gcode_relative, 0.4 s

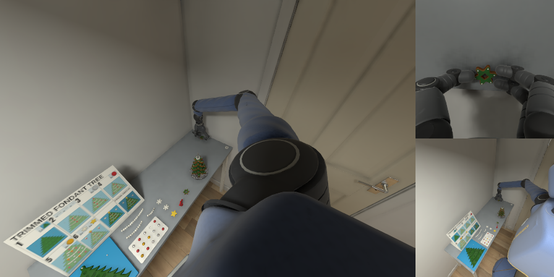R 701 -842 10, 1 -15 -99, 100 3 1, 38, tips 0 -31 159, 15 29 160, -15 30 160. Base. Head -55 43. Camera 104 -80 899, 42 -60 -68, -82 -57 0

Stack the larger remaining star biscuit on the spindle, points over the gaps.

G91 G1 X-0.8 Y0.6 Z-3.9 A0.0 B0.0 C0.0 S38.2
